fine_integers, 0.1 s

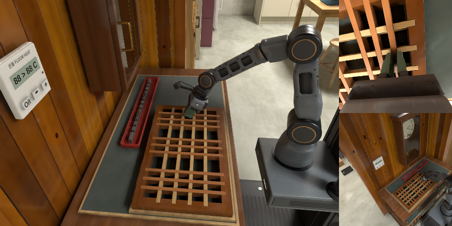R 493 -102 830, 42 1 -91, 0 -100 0, 11. Camera 455 761 1488, 11 -79 -61, -99 -12 -3
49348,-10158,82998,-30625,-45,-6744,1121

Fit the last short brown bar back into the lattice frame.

49442,-10180,81795,-30616,-45,-6753,0
